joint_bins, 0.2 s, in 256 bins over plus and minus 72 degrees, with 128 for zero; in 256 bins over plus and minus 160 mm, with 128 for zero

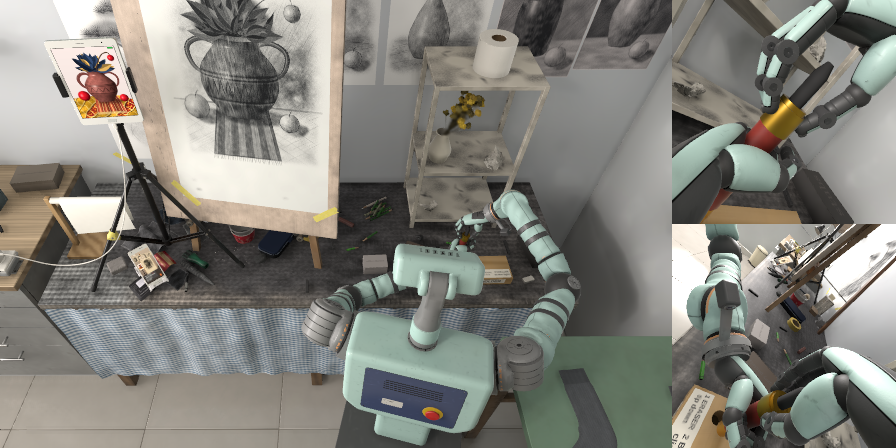R joints 79 45 -46 72 132 -94 -18, 581 -109 199, -2 4 -100, 7 100 4, 19, tips 13 23 104, 20 54 105, 4 55 105. L joints 52 9 -46 81 -6 -30 146, 588 -157 142, 24 -97 -9, -97 -24 4, 0, tips 29 -55 86, 17 -33 55, 5 -33 54. Torso joints 218. Base. Camera -495 66 1382, 64 16 -75, 25 -97 0

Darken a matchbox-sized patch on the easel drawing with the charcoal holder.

126 138 123 148 102 151 167 13 128 128 128 128 128 128 128 128 128 128 128 128 128 128 128 128 0 128 128 128 128 128 128 128 128 128 128 128 128 128
